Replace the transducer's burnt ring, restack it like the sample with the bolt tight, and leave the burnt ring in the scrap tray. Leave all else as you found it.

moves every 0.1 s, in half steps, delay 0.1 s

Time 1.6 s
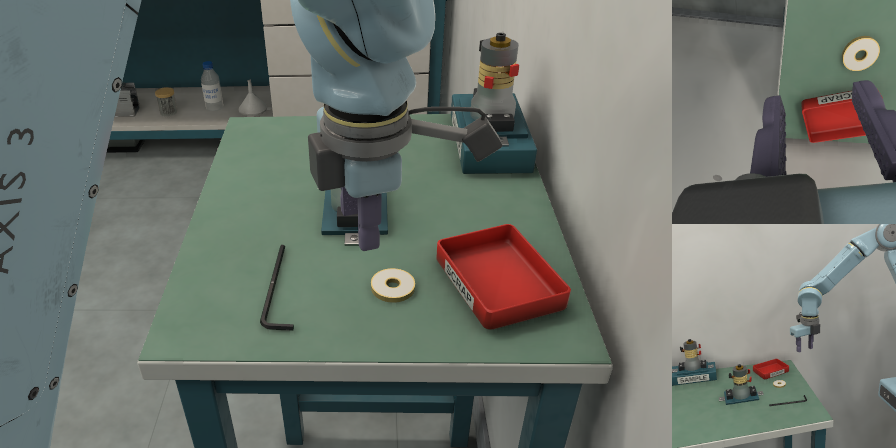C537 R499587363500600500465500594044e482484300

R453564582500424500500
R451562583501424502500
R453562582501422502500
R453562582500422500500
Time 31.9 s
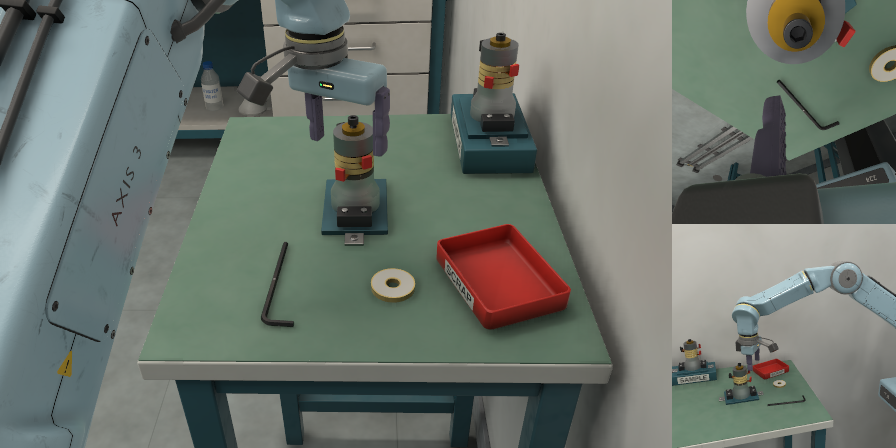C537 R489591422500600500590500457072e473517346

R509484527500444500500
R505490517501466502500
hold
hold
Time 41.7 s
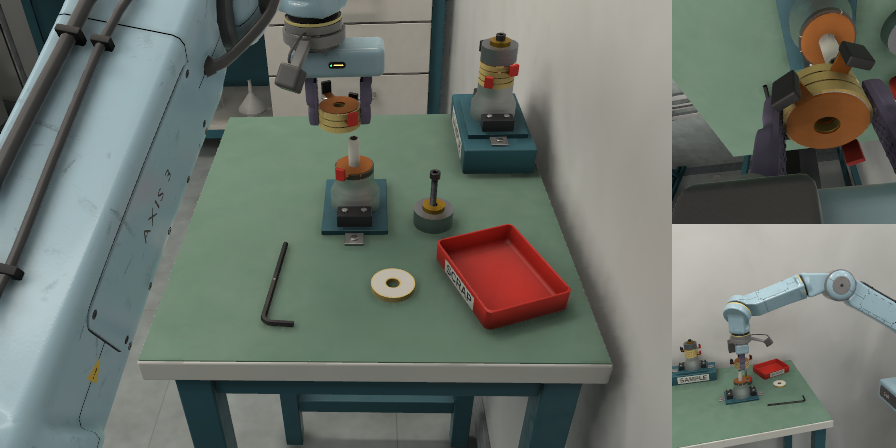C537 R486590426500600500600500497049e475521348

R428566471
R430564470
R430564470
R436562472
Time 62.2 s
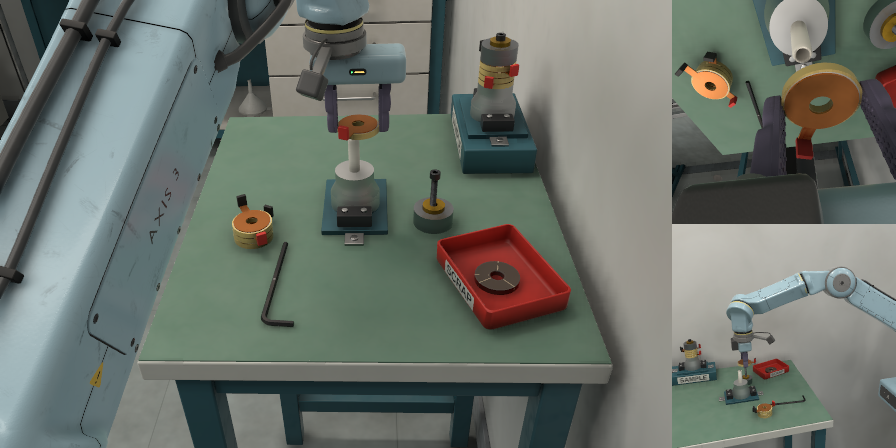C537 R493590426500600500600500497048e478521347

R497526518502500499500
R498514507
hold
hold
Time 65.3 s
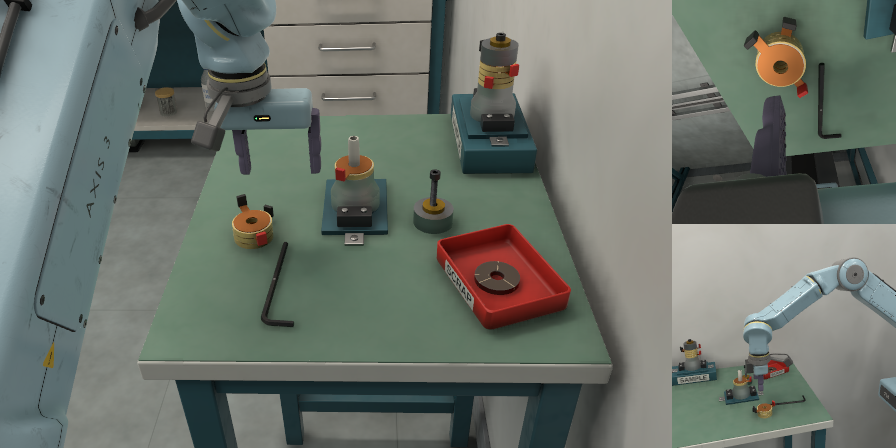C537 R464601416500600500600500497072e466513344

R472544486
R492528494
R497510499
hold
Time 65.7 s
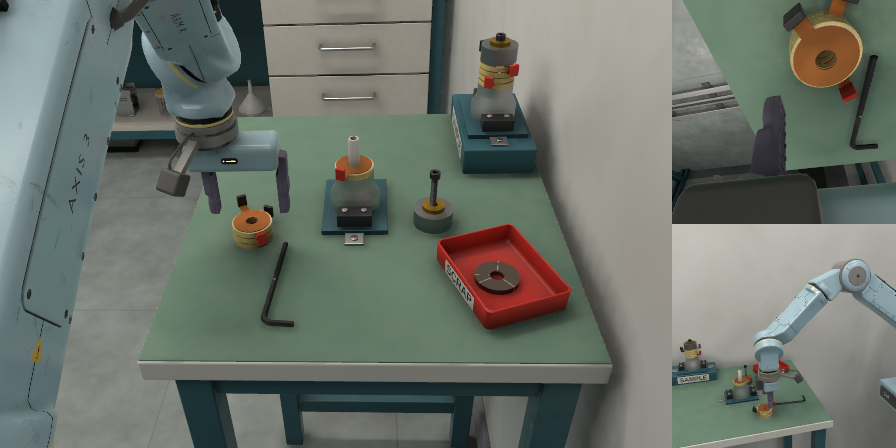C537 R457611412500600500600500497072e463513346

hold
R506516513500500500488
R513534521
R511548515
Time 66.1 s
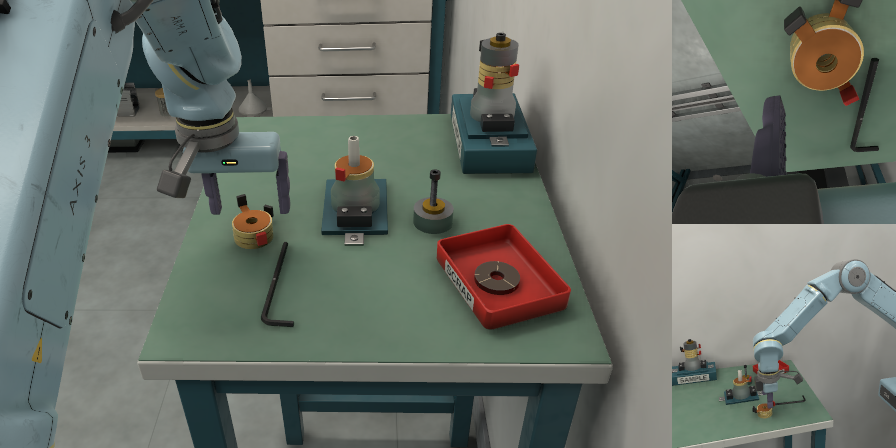C537 R457612413500600500600500497072e463515347

R503548503
R499536498
R500522500
R502510499
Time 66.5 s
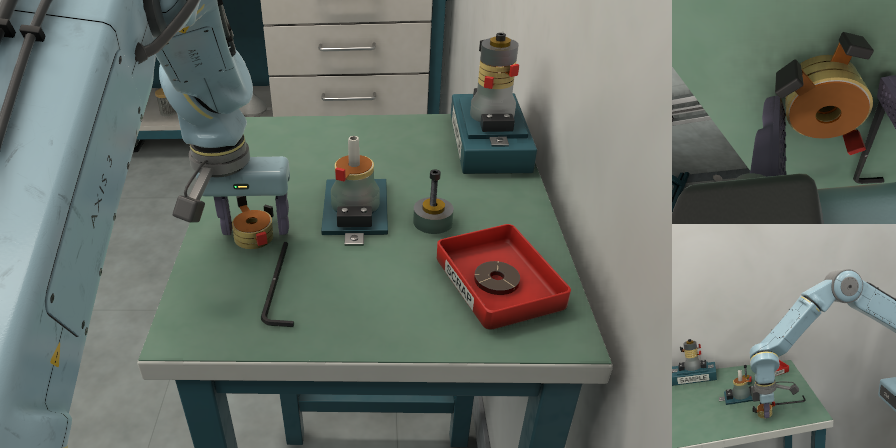C537 R458621415500600500600500497060e464521351

R504502501
hold
hold
R500500500500500500460
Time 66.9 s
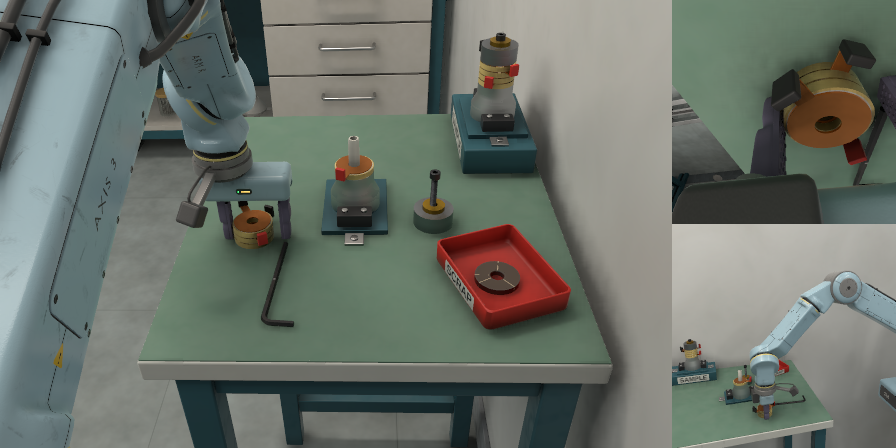C537 R459622415500600500600500497060e464522351

R500500500500500500460
R500500500500500500460
R500500500500500500460
R500500500500500500490
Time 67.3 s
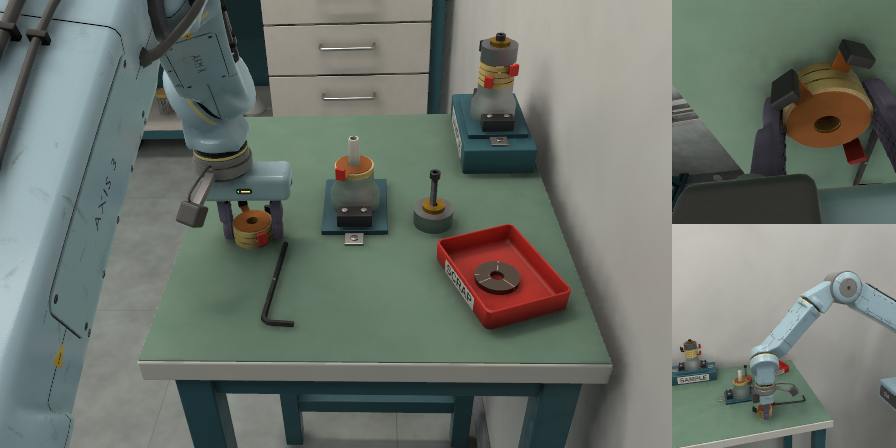C537 R459622415500600500600500497049e464522351

R500500500500500500490
R500500500500500500490
hold
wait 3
R500476500
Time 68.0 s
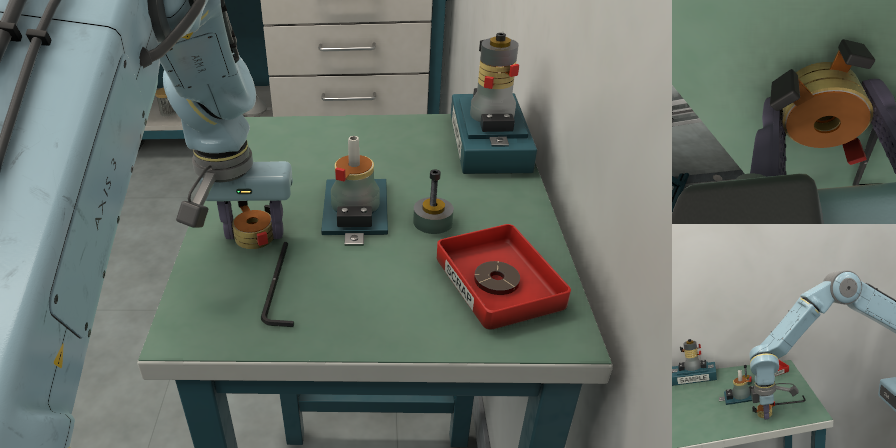C537 R459622415500600500600500497049e464522351

R505450503
R525430511
R546422519
R563426526
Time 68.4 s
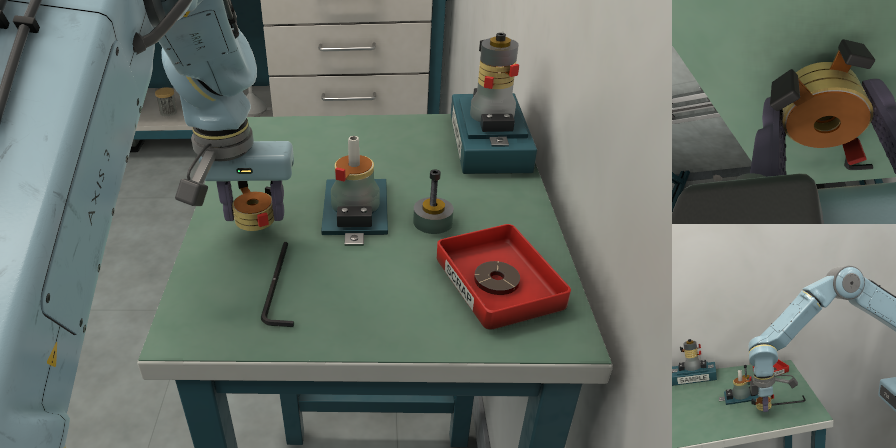C537 R461614416499600500600501497049e465518348

R570430530
R575436533
R573438531
R575444533
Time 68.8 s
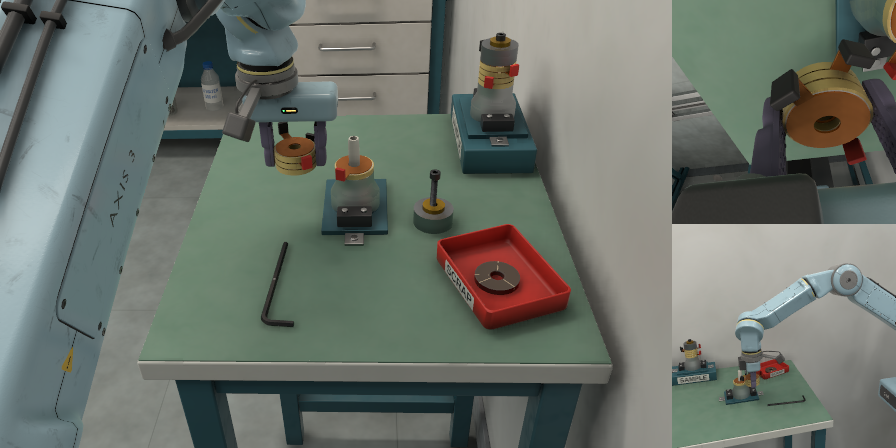C537 R476598422499600500600501497049e471518347

R575458531
R553492523
R526522510
R509524503
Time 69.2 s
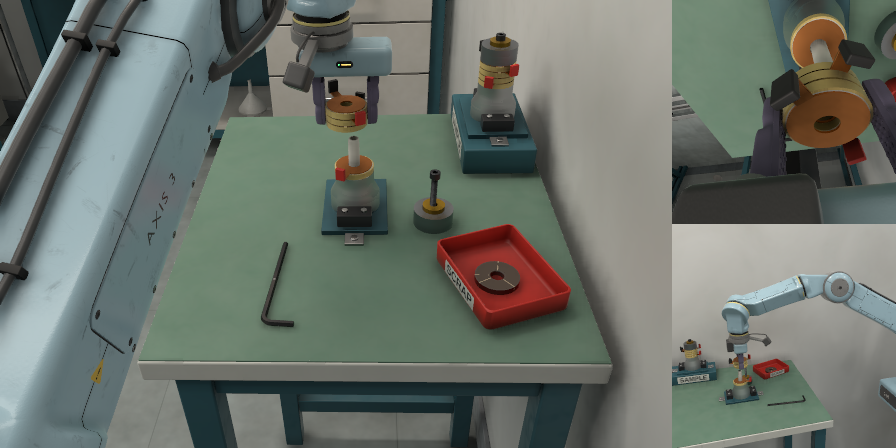C537 R490590429499600500600501497049e476525350

hold
R500498500
hold
R500498500499498498500
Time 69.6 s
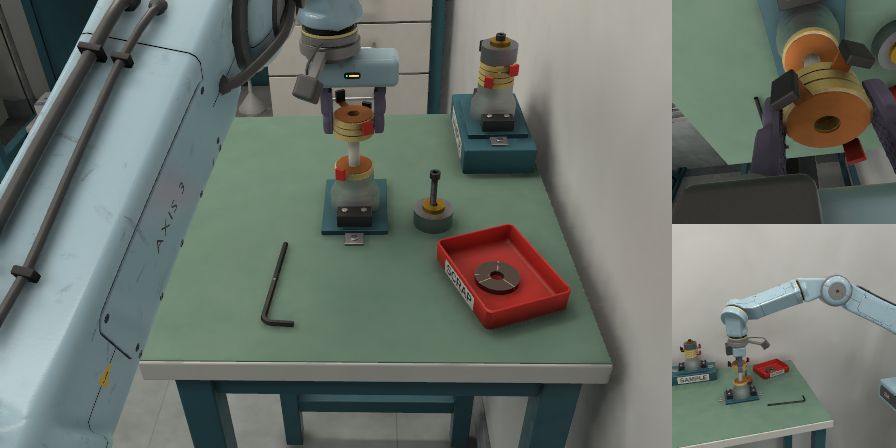C537 R492594429499600500600501497049e477527351

R500500500
R498504501
R498514501
R499520498
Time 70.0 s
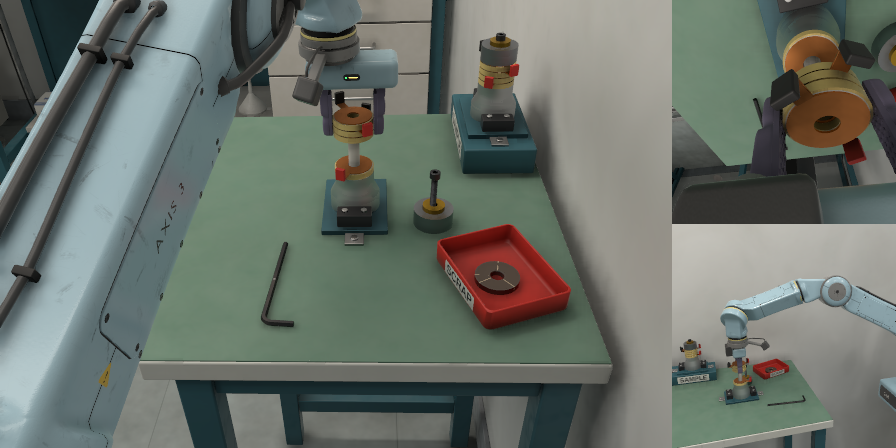C537 R492595429500600500600500498049e477527351

R500524500
R500524500
R500528500
R500530500
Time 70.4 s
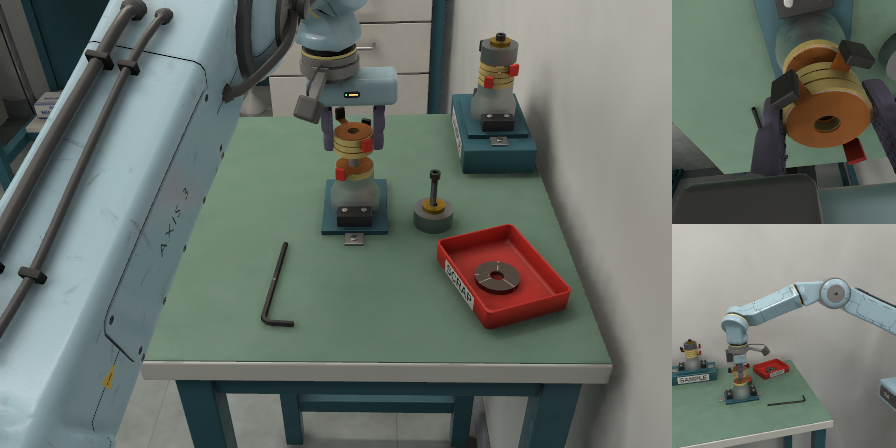C537 R492600429500600500600500497049e477529352

R500522500
R500512500
R500504500
hold
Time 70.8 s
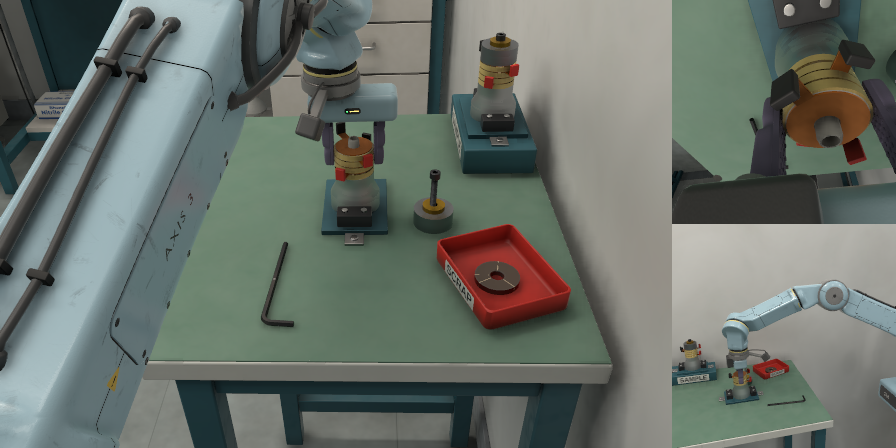C537 R492605429500600500600500497049e478530353

hold
R498500501500500500513
R496496501
R496478501
R500456500500500500515
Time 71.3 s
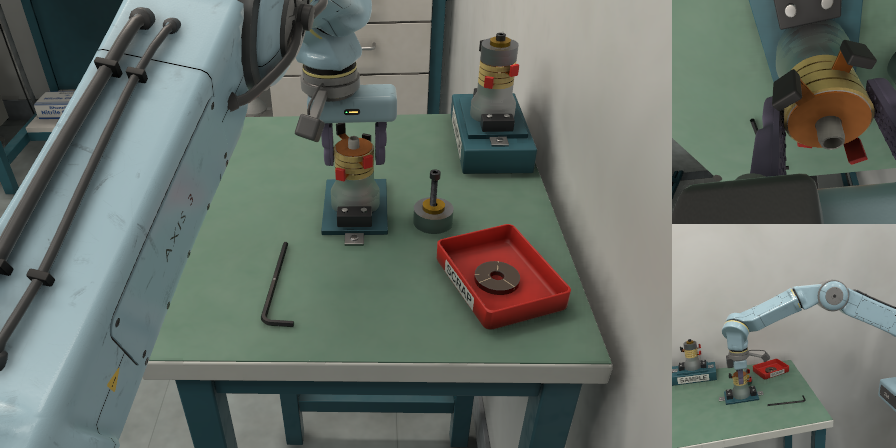C537 R491605429500600500600500497057e478530353

R512440492
R529438485
R556464472
R577500459
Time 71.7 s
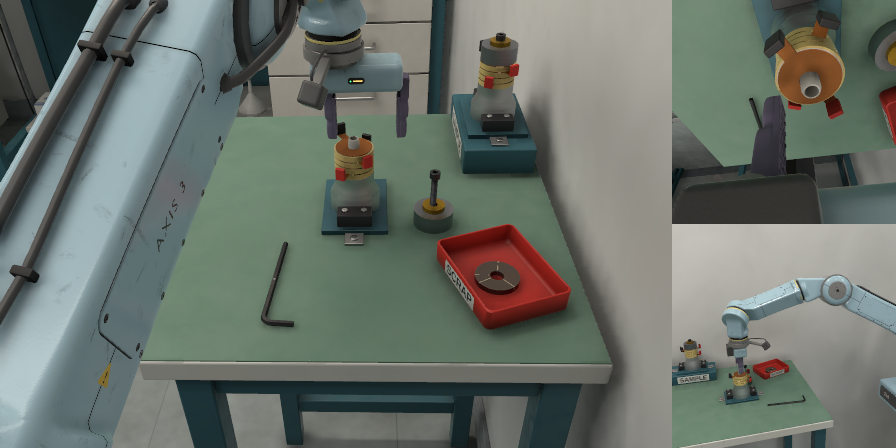C537 R494593428500600500600500497072e478525350

R586524454
R575532459e550500478
R550538473e537508486
R527538485
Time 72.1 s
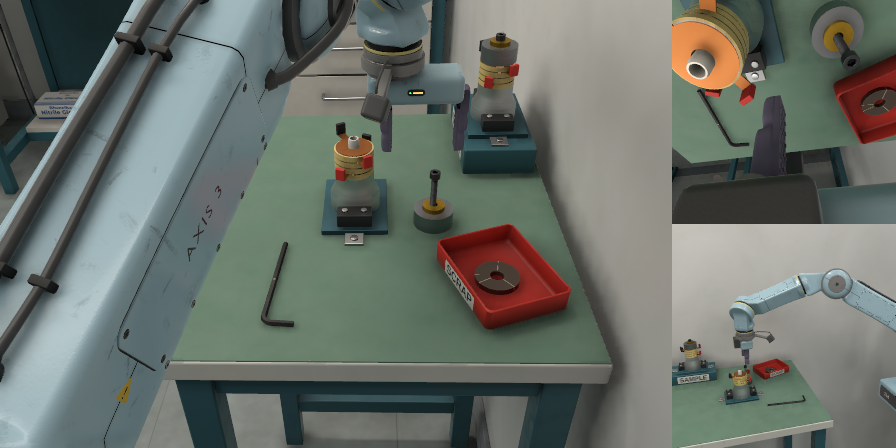C537 R511596419500600500600500497072e488523345

R507522496
R501508497
hold
hold
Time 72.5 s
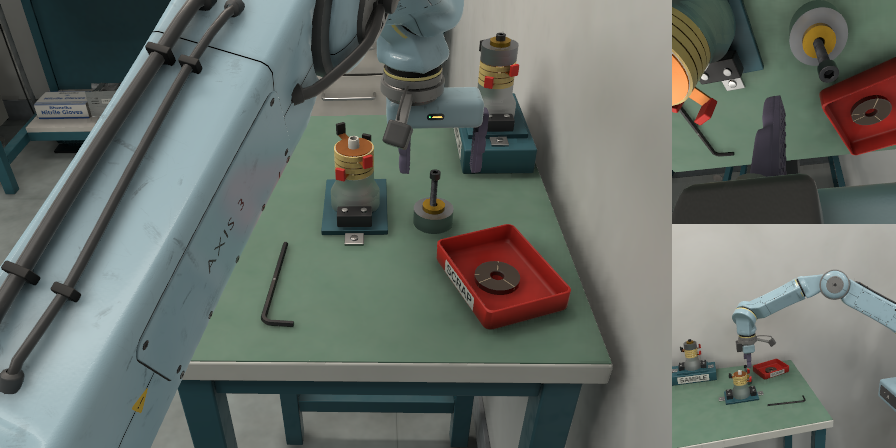C537 R514601417500600500600500498072e491525344

R506518511500500500488
R510536520
R509552514
R503554503
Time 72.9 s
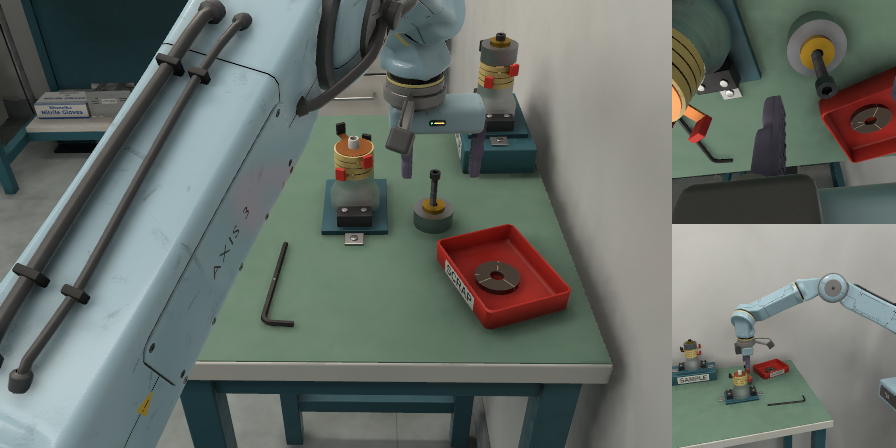C537 R516605419500600500600500497063e491529346

R500554500
R500550500
R500536500
R500518500
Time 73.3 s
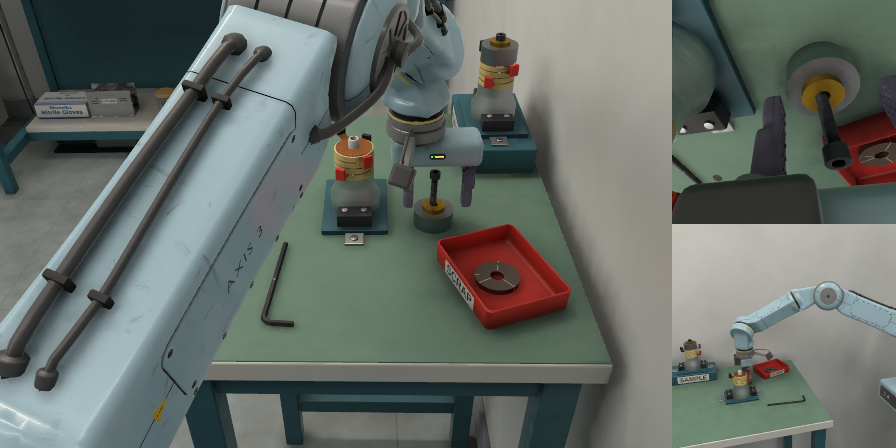C537 R516617420500600500600500497060e493535349

R502508499
R504504499
hold
hold
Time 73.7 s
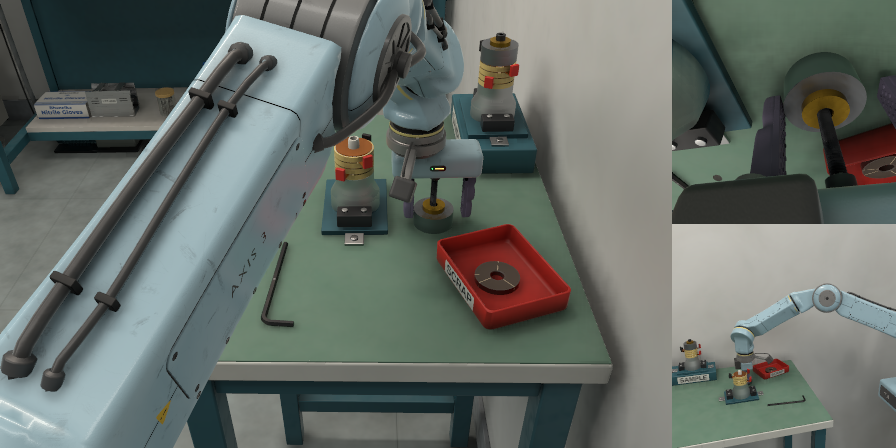C537 R516620420500600500600500497060e493536349

R502500499500500500460
R502500499500500500460
R500500500500500500460
R500500500500500500460
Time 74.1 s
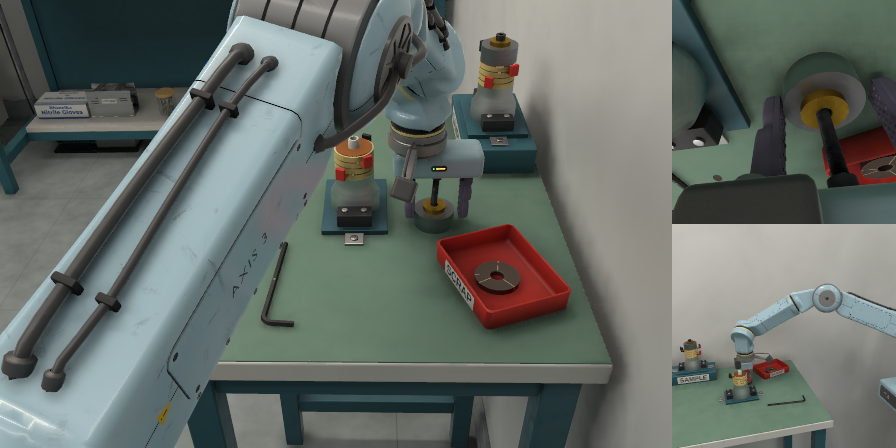C537 R517620420500600500600500497049e493536349

R500500500500500500490
R500500500500500500490
R500500500500500500490
hold
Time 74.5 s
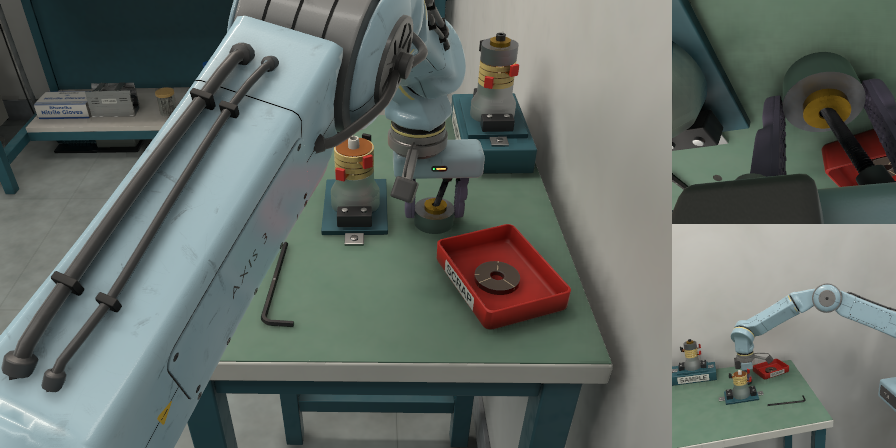C537 R517620420500600500600500497049e493536349

hold
hold
hold
R498472501
R497442503
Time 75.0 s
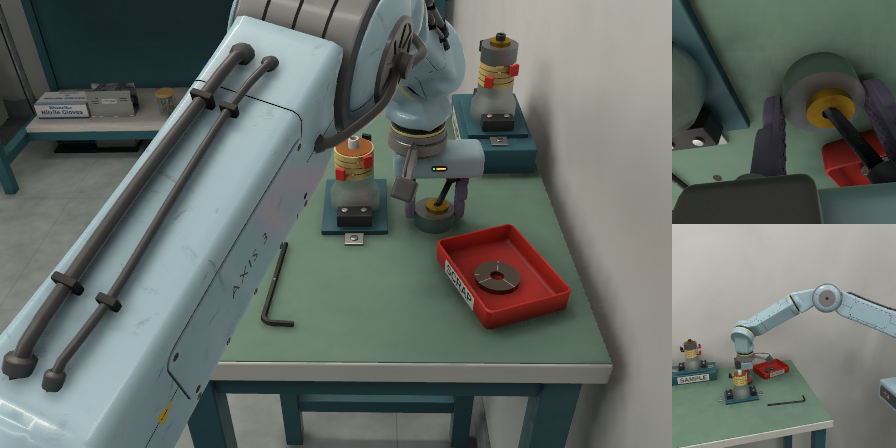C537 R517619420499600500600501497049e493536349

R482414510
R465404515
R454400519499500498500
R452404520
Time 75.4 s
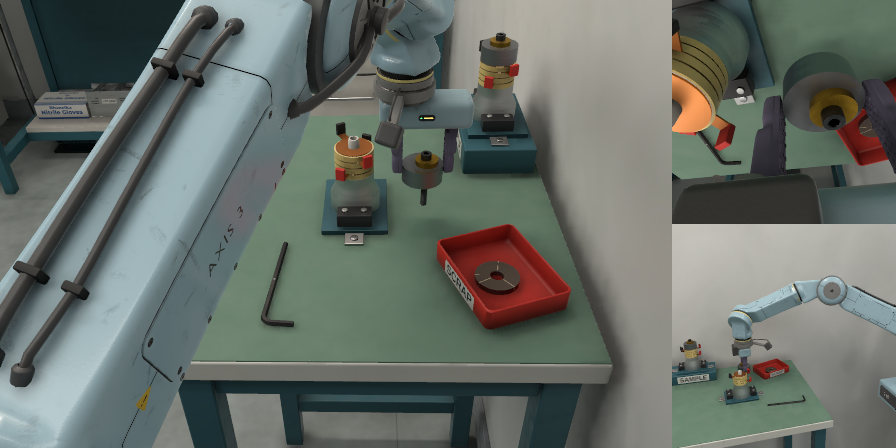C537 R511601422500600500600500497049e489529347

R448404523
R446408521
R442412523
R443426525
